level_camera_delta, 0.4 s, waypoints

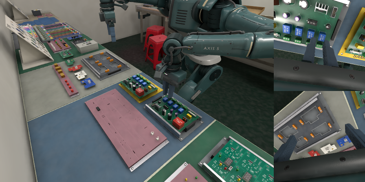R -145 249 781, 0 100 0, 29 0 -96, 110. L 114 389 455, 1 100 0, -61 0 79, 17. Base. Camera 454, -2 63 77, 100 4 0

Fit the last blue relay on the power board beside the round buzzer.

R500500500 L602452465501463500500
